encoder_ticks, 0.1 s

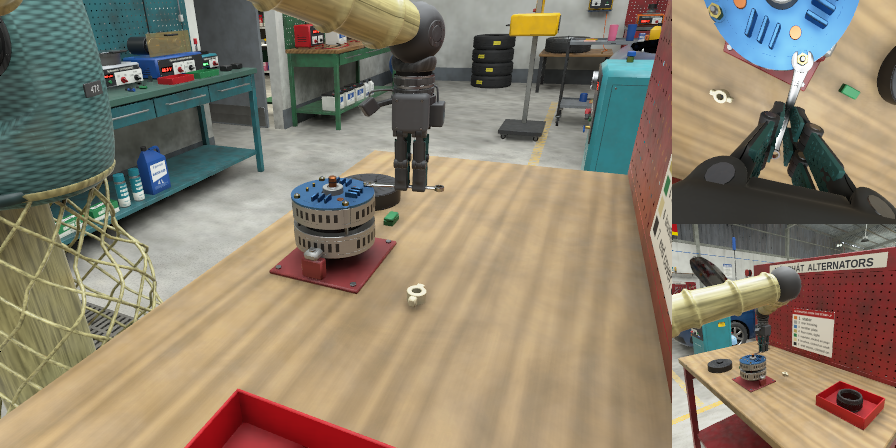R joints 108 35 60 86 -73 -72 -123, 851 -191 150, 0 0 -100, 21 98 0, 11. Torso joints 703. Camera 801 -955 424, -10 90 -42, 100 9 -4
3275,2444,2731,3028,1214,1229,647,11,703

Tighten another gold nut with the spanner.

3275,2453,2732,3030,1212,1221,725,0,702
